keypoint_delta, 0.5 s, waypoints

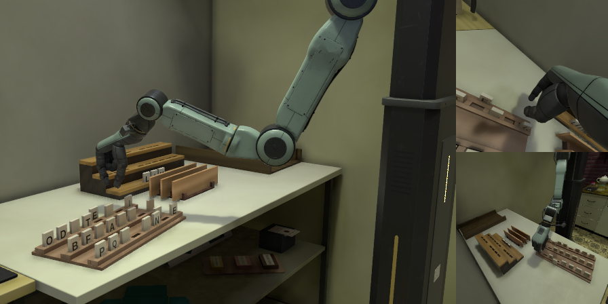R -324 375 1393, -5 100 4, -87 -6 49, 6, tips 19 38 149, 21 74 150, 8 53 89, -14 48 80. Base. Camera 477, 0 20 98, 100 -1 0

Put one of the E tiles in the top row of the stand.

R475521417505499495496499498t500500500i500500500m500500499r500500500 B500500500
